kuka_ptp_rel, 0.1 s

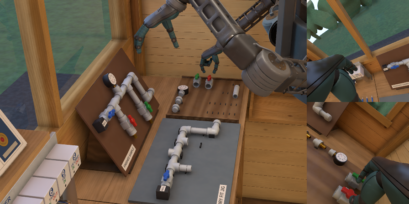R joints 60 128 -103 122 57 -14 38, 247 -608 100, 0 0 -100, 95 -32 0, 20, tips 15 22 124, 15 72 125, 7 44 74, -10 40 66. L joints 111 34 -69 88 -104 101 -129, 565 143 554, 0 0 -100, -100 0 0, 96, tips 15 12 123, 21 -106 124, 4 -106 125, -13 -107 122. Torso joints 629. Base. Camera 686 1536 1107, -6 -88 -47, -99 10 -5

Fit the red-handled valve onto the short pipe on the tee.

R: PTP_REL {A1 0.74, A2 -0.28, A3 -0.77, A4 -0.25, A5 -0.70, A6 -0.09, A7 0.29}
R: GRIP(19.4)
R: SET_thumb({thumb_x -0.1, thumb_y 1.6, thumb_z 0.0})
R: SET_index({index_x 0.0, index_y -1.0, index_z 0.0})
